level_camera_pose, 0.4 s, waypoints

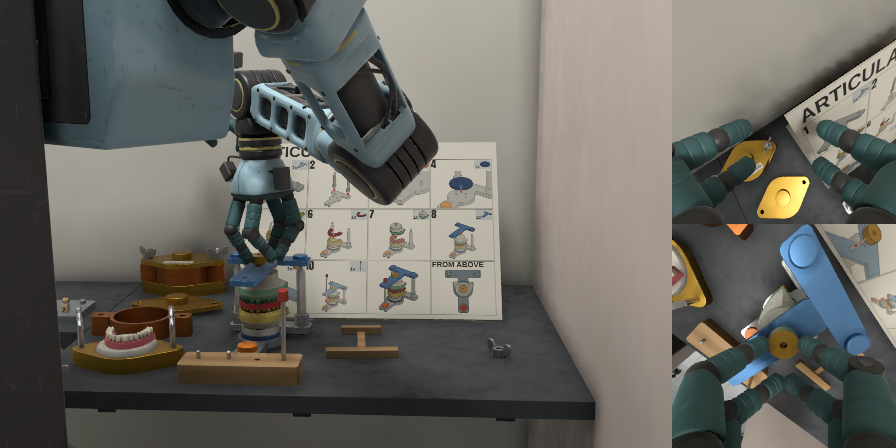R -101 261 1149, 3 100 -3, 73 0 69, 23, tips 19 -20 130, 19 20 131, -19 7 127, -19 -7 127. L -171 128 1409, 31 79 53, 78 11 -62, 49, tips 18 33 116, 19 -33 116, -19 -32 116, -19 32 116. Base. Camera 398, 0 19 98, 100 1 0
R475565537503600497573500569023t500500500i500500500m500500500r500500500 L457532602531579553578511438049t500500500i500500500m500500500r500500500 B500500500

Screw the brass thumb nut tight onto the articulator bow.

R475565537503600496573500568038t500492500i500507500m500516503r500484503 Lt500499500r500500501
